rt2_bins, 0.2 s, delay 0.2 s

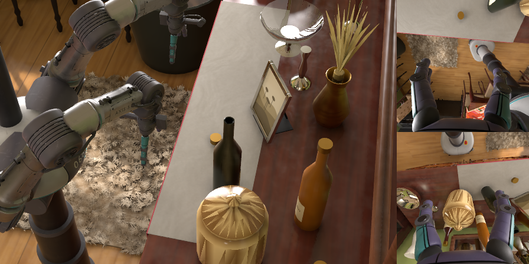R 271 51 336, 0 0 -100, 0 100 0, 83, tips 0 -50 96, 8 49 97, -8 49 97. L 261 341 367, 0 0 -100, 0 -100 0, 83, tips 0 50 96, 8 -49 97, -8 -49 97. Camera 578 -795 1441, -15 63 -77, 98 22 0

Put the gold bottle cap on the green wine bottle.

0 129 130 125 128 134 116 0 128 128 128 128 128 128 128 128 128 131 129 123 128 126 130 0 128 128 128 128 128 128 128 128 128
